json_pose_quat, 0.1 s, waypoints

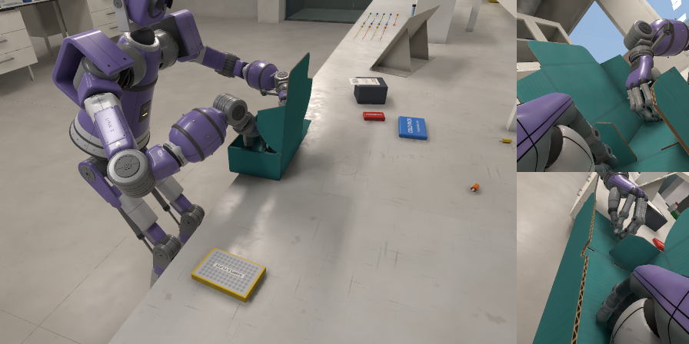R 470 -39 918, 11 -2 -99, 31 95 2, 40, tips 15 19 124, 21 74 125, 4 74 125, -13 75 122. L 493 180 938, 31 -62 -72, -31 65 -69, 0, tips 13 -42 121, 22 -48 125, 4 -50 125, -12 -51 121. Base. Camera 807 -912 1479, -31 78 -55, 94 35 -2
{"right": {"position": [0.470, -0.039, 0.918], "rotation": [0.057, 0.156, 0.986, -0.001], "gripper": 0.040, "thumb": [0.015, 0.019, 0.124], "index": [0.021, 0.074, 0.125], "middle": [0.004, 0.074, 0.125], "ring": [-0.013, 0.075, 0.122]}, "left": {"position": [0.493, 0.180, 0.938], "rotation": [0.085, -0.208, 0.904, -0.365], "gripper": 0.000, "thumb": [0.013, -0.042, 0.121], "index": [0.022, -0.048, 0.125], "middle": [0.004, -0.050, 0.125], "ring": [-0.012, -0.051, 0.121]}, "base": [0.000, 0.000, 0.000]}

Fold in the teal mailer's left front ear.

{"right": {"position": [0.469, -0.041, 0.905], "rotation": [0.049, 0.156, 0.986, -0.004], "thumb": [0.015, 0.020, 0.124], "index": [0.021, 0.077, 0.126], "ring": [-0.013, 0.074, 0.122]}, "left": {"position": [0.475, 0.203, 0.937], "rotation": [0.079, -0.204, 0.906, -0.361], "index": [0.022, -0.050, 0.125], "middle": [0.004, -0.049, 0.125], "ring": [-0.012, -0.051, 0.122]}}
